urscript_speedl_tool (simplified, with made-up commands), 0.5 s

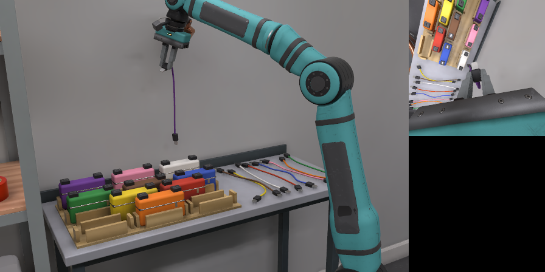R -135 186 1578, -27 95 13, -86 -30 40, 19. Base. Camera 645, -1 27 96, 100 3 0

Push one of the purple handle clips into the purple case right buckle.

speedl(in_tool([0.234, 0.169, 0.062, -0.34, 0.18, 0.40]), a=5)
rq_move(254)
set_base([0.000, 0.000, 0.000])
